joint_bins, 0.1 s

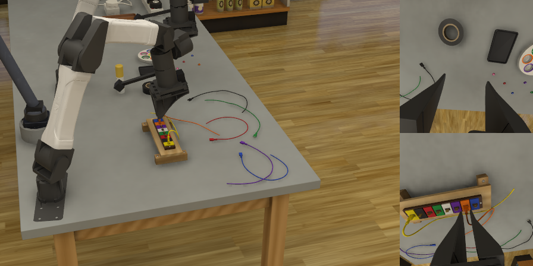R joints 40 25 84 62 94 29, 347 -46 74, 16 5 -99, -18 98 2, 14. L joints 0 23 75 79 89 2, 399 295 127, 4 -1 -100, -2 100 -1, 73. Camera 284 -1601 960, 10 85 -52, 99 -12 0

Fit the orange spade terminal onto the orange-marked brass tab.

128 128 127 129 128 128 49 132 136 123 127 127 144 106
